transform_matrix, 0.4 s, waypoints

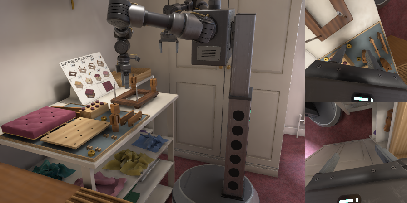R 429 -400 253, 0 0 -100, 100 -1 0, 110. L 477 258 172, 0 -1 -100, -64 77 -1, 60. Base. Camera -171 1551 575, 34 -88 -33, -94 -35 -3
right matrix: 0.014 1.000 -0.003 0.429 1.000 -0.014 -0.004 -0.400 -0.004 -0.003 -1.000 0.253; gripper: 0.110
left matrix: -0.766 -0.643 0.000 0.477 -0.642 0.766 -0.007 0.258 0.005 -0.005 -1.000 0.172; gripper: 0.060
base: 0.000 0.000 0.000

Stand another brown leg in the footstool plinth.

right matrix: 0.014 1.000 -0.003 0.429 1.000 -0.014 -0.005 -0.401 -0.005 -0.003 -1.000 0.253
left matrix: -0.569 -0.822 -0.001 0.492 -0.822 0.569 -0.001 0.364 0.002 0.001 -1.000 0.122
